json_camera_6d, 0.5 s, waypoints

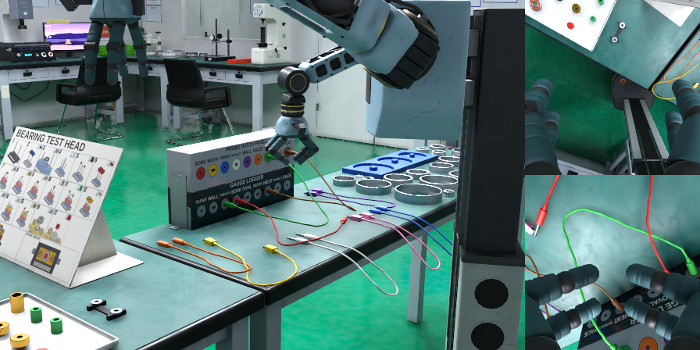R 74 -24 1721, -1 96 27, -97 6 -25, 21, tips 19 -18 109, 19 19 109, -19 19 109, -19 -18 109. L -237 -168 1085, 0 97 24, 20 -23 95, 112, tips 19 66 131, 19 -66 131, -19 -66 131, -19 66 131. Base. Camera 538, 0 -97 -24
{"right": {"position": [0.074, -0.024, 1.721], "rotation": [0.259, 0.262, -0.930, -0.966, 0.057, -0.253], "gripper": 0.021, "thumb": [0.019, -0.018, 0.109], "index": [0.019, 0.019, 0.109], "middle": [-0.019, 0.019, 0.109], "ring": [-0.019, -0.018, 0.109]}, "left": {"position": [-0.237, -0.168, 1.085], "rotation": [-0.980, -0.047, 0.194, 0.200, -0.232, 0.952], "gripper": 0.112, "thumb": [0.019, 0.066, 0.131], "index": [0.019, -0.066, 0.131], "middle": [-0.019, -0.066, 0.131], "ring": [-0.019, 0.066, 0.131]}, "base": [0.000, 0.000, 0.000]}

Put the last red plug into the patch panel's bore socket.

{"right": {"position": [0.206, 0.088, 1.721], "rotation": [-0.321, 0.219, -0.921, -0.947, -0.070, 0.314], "gripper": 0.021, "thumb": [0.019, -0.018, 0.109], "index": [0.019, 0.019, 0.109], "middle": [-0.019, 0.019, 0.109], "ring": [-0.019, -0.018, 0.110]}, "left": {"position": [-0.238, -0.167, 1.086], "rotation": [-0.980, -0.048, 0.194, 0.200, -0.231, 0.952], "gripper": 0.112, "thumb": [0.019, 0.066, 0.131], "index": [0.019, -0.066, 0.131], "middle": [-0.019, -0.066, 0.131], "ring": [-0.019, 0.066, 0.131]}, "base": [0.000, 0.000, 0.000]}
